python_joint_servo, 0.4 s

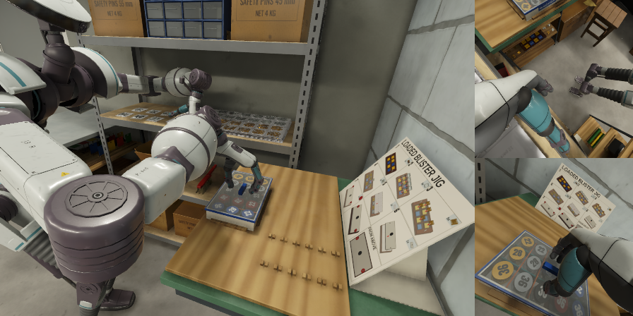R joints 105 38 -84 121 39 -99 96, 690 -68 919, 6 -1 -100, 95 -32 6, 57, tips 22 16 153, 33 93 154, 9 93 154. L joints 57 77 -22 130 105 -104 19, 383 348 984, -73 14 -67, -51 53 67, 119, tips 21 14 152, 30 -130 154, 6 -130 154. Torso joints 410. Base. Camera 645 -735 1352, 3 90 -44, 100 -2 4
right.servo_j([1.828, 0.670, -1.459, 2.113, 0.675, -1.728, 1.677])
right.gripper.move(0.057)
right.move_thumb(0.022, 0.016, 0.153)
right.move_index(0.033, 0.093, 0.154)
right.move_middle(0.009, 0.093, 0.154)
left.servo_j([0.987, 1.347, -0.390, 2.265, 1.837, -1.809, 0.340])
left.gripper.move(0.119)
left.move_thumb(0.021, 0.014, 0.152)
left.move_index(0.030, -0.130, 0.154)
left.move_middle(0.006, -0.130, 0.154)
torso.move(0.410)
base.move(0.000, 0.000, 0.000)

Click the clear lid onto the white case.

right.servo_j([1.887, 0.671, -1.424, 2.130, 0.744, -1.770, 1.662])
right.gripper.move(0.051)
right.move_thumb(0.022, 0.022, 0.153)
right.move_middle(0.010, 0.093, 0.155)
left.servo_j([0.986, 1.348, -0.389, 2.266, 1.838, -1.808, 0.340])
